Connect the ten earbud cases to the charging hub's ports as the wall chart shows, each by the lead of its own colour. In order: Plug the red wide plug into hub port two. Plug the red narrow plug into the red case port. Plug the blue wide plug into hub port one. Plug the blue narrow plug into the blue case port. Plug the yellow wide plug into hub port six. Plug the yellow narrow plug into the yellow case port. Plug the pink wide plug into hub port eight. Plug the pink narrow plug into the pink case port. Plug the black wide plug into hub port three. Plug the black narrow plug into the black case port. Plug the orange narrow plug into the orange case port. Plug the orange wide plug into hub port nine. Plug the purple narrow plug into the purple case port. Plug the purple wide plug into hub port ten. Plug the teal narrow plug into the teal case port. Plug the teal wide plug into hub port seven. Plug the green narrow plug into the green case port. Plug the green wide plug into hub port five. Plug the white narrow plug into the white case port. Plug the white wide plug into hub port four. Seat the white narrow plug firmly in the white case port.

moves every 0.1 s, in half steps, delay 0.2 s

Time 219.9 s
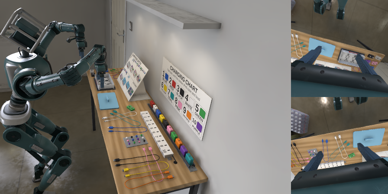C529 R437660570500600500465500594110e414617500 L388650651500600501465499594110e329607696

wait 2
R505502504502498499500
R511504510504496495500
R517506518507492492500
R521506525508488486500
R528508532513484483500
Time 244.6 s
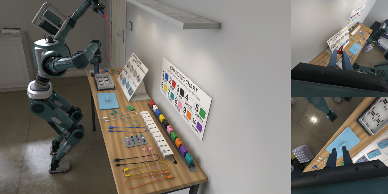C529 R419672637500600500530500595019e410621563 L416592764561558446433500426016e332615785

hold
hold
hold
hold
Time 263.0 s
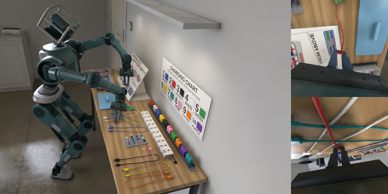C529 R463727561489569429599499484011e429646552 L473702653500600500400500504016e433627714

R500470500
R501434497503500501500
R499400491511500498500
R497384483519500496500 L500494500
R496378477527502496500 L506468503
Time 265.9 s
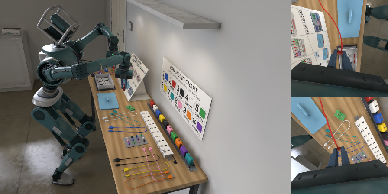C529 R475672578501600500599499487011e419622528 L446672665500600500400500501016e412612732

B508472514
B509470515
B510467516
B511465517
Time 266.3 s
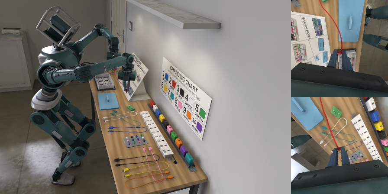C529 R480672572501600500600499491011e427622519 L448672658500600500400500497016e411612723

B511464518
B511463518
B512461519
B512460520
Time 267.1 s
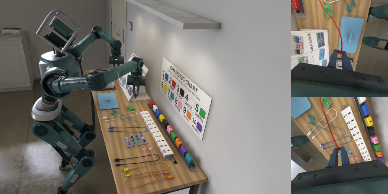C529 R497672555501600500600499502011e449622497 L455672637500600500401500486016e412612698

B512460519
B512461519
B512461519
B512463518
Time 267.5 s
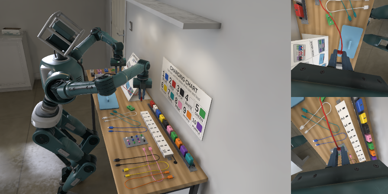C529 R506672547501600500600499508011e462622486 L460672626500600500402500480016e413612684

B511464517
B510466517
B509468516
B509470515
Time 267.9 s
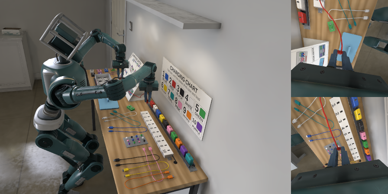C529 R515672540500600500599499513011e474622477 L465672617500600500403500475016e414612672

B509472513
B508475512
B507478511
B505481510
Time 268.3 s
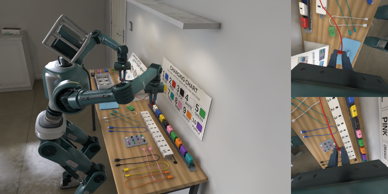C529 R522672534500600500599500517011e483622470 L469672609500600500404500471016e416612663

B504484508
B504487506
B503490505
B502493503
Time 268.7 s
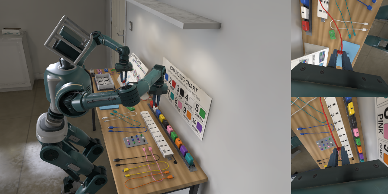C529 R526672532501600500598499519011e489622466 L471672605500600500405500469016e417612658

B501496502
hold
hold
hold
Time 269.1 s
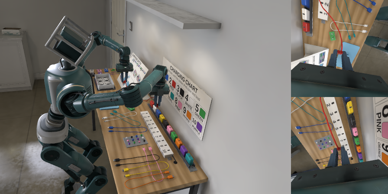C529 R527672531501600500598499520011e491622465 L472672604500600500405500468016e418612656

hold
R500502496 L503502498
R497516471500498500500 L517518485497500499500
R494534441500494500500 L535536468495500499500
R490554408501490502500 L552556451488500495500
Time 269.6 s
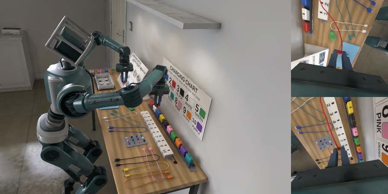C529 R527672530501600500598499520011e490623463 L472672604500600500405500468016e419612656

R490562392501488502500 L565568441482500492500
R490558399498490501500 L570574438476500491500
R491544422498492501500 L572576437471500489500e551552484
R494524457 L571576440467500487500
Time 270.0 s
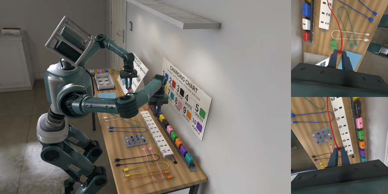C529 R525683511500600501596500527011e484631446 L484684594503599490405500469016e431619651

L573578443464500486500
L577578453460500486500
L574576464457500486500
L558570480464500486500
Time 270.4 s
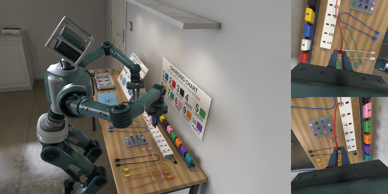C529 R524688504500600500596500529011e482633442 L498700581510594467405500469016e440634649

R500500500 L541560495475500489500
L522538501
L508518502
L500504500
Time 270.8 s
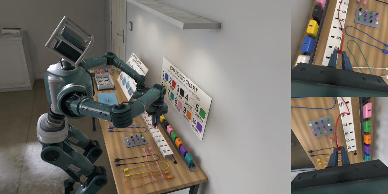C529 R524688504500600500596500529011e482633442 L509714577517583447405500469016e442650650

hold
hold
L500500500
L504502500
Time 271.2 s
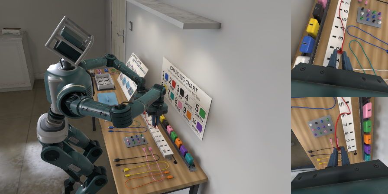C529 R524688504500600500596500529011e482633442 L510715577517583447405500469016e442650650

L517508497496500498500
L528514493492500498500
L534512491
L533506490497500499500
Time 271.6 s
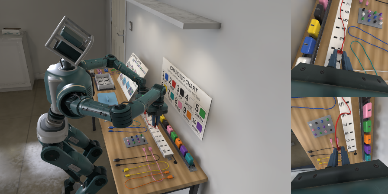C529 R524688504500600500596500529011e482633442 L513717577518581445405500469016e443653648

L522502494499500498500
L508504498
L503510501
L500514500
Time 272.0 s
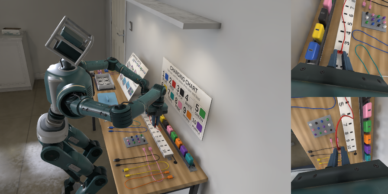C529 R524688504500600500596500529011e482633442 L517718575518580443405500470016e445655645

L500516500
hold
hold
L500518500
L500522500
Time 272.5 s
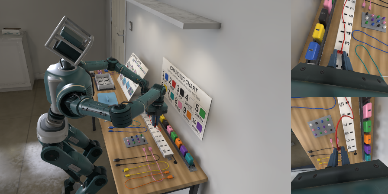C529 R524687504500600500596500529011e482633442 L517718575518580442405500470016e445656645

L500524500
L500526500
L500528500
hold
hold
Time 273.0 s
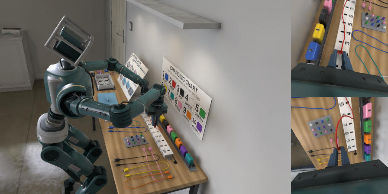C529 R524687504500600500596500529011e482633442 L517718575519579442405500470016e445656645

hold
L500530500
hold
hold
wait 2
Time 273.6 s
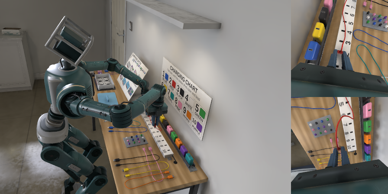C529 R524688503500600500596500529011e482633442 L518720575519580443405500469016e445657645

hold
L497506499501500502510
L497502499
hold
hold
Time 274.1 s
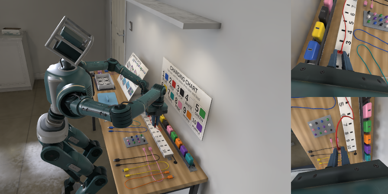C529 R524688504500600500596500529011e482633442 L517721575518580443405500469024e445657645

hold
hold
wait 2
R497502530502500499500 L493472511502500499500
R493506564503500501500e525488539 L484442521505496501500
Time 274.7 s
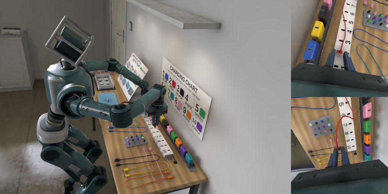C529 R524688504500600500596500529011e482633442 L517720575518580443405500469026e445657645

R489508599505500501500e535484560 L469416523516480507500
R486510619510500501500e539492570 L452410514530464515500
R484510627514500501500e537498576 L428422500537456520500
R485510629517500502500e534502578 L406446490536454523500
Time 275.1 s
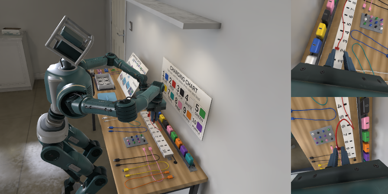C529 R522689522499600503596500529011e488631453 L511705579521587455410500457026e442640649

R486512631520500502500e529506578 L387476485534454526500
R487512633521498504500 L376494482530456527500
R488512630523498503500 L372508480524462525500
R488514630523500503500 L375516480520468523500
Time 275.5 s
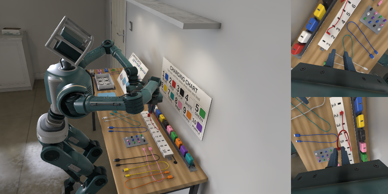C529 R519691549497599516595498530011e495632470 L489698577516597484429500430026e439619643

R487514633523500503500 L392518482516478519500e503466470
R490514633525500504500 L416516487508486514500e503476477
R492516632527500503500 L452510493e501490490
R493520631530500503500
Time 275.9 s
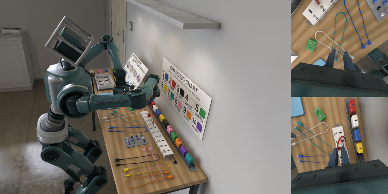C529 R517694576494595531595496530011e498637488 L467701573506600497442501419026e440611637

R502528626533498504500 L497502499501500502500
R514536615535498505500
R523548579533498504500
R527556542524500502500
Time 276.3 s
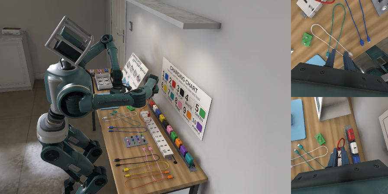C529 R517700602490586550595493530011e497648504 L465701573504600498443500418026e440611637

R520542514514500501500
R509520504
hold
R502502499
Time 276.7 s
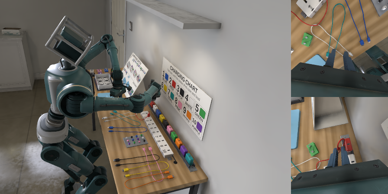C529 R520708608489579560595491530011e496657507 L465701573504600498443500418026e440611637

hold
hold
hold
R514508513
R527514526498500501500
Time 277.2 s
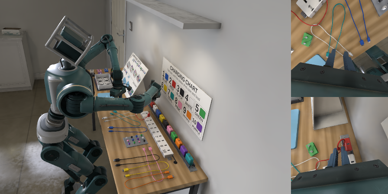C529 R520708608489579560595491530011e496657507 L465701573504600498443500418026e440611637

R531512533
R529506530
R518502519
R508504509
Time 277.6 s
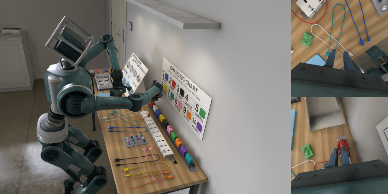C529 R525710613488580559595492530011e492659518 L465701573504600498443500418026e440611637

R504508502
R502514499
R501514497
hold
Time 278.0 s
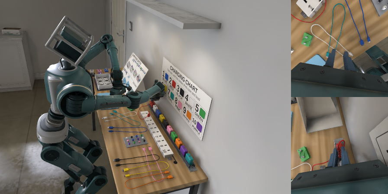C529 R527711615489579560595491530011e490660521 L465701573504600498443500418026e440611637

hold
R501512497
R501516497
R501518497
R499520498
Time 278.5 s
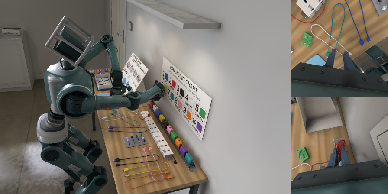C529 R527711615489579560595491530011e490660521 L465701573504600498443500418026e440611637

R499520498
R499520498
R499522498
R499518498
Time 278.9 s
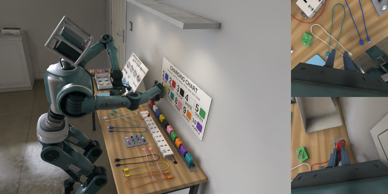C529 R527712615489579561595491529011e490661521 L465701573504600498443500418026e440611637

R499518498
R499520498
R499522498
hold
hold
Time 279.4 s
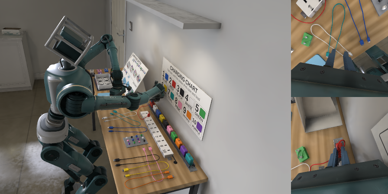C529 R527713615489578561595491529011e490661521 L465701573504600498443501418026e440611637

R499512498496500500510
R499506498
R498500501
hold
R500498500
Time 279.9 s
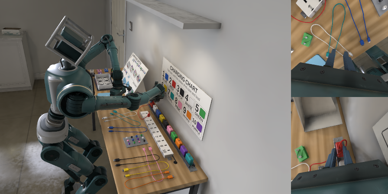C529 R527713615488579560595492530021e490661521 L465701573504600498443500418026e440611637

hold
hold
hold
R498470485499502498500
R495438471495504499500
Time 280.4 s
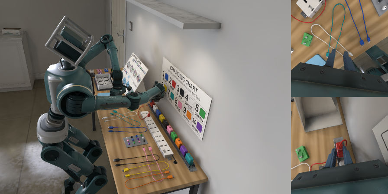C529 R527713615489580559595492530021e490661521 L465701573504600498443500418026e440611637

R483410459478516499500
R468398454461528497500 L499500494500498500500
R462392439451536496500 L493500472503492505500
R465396421451536499500 L484500445508484514500
